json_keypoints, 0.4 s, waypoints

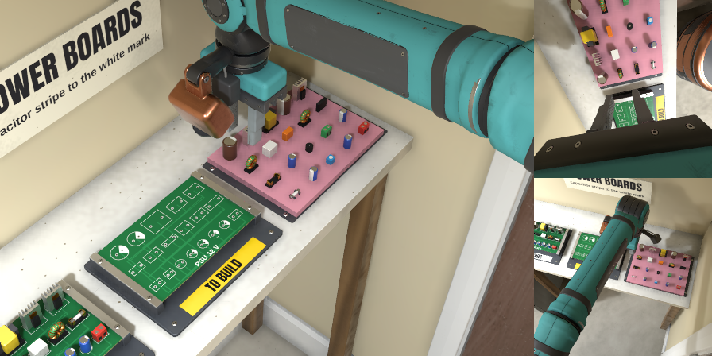R 776 -12 100, -1 0 -100, -99 -14 1, 32. Camera 173 539 873, 48 -48 -73, -68 -73 3
{"arm": {"points": [776.8, -12.1, 219.6, 801.8, -8.3, 99.4, 750.1, -15.4, 99.8]}}

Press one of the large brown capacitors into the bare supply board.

{"arm": {"points": [821.5, -28.9, 177.8, 847.5, -25.0, 57.8, 795.8, -32.2, 57.7]}}
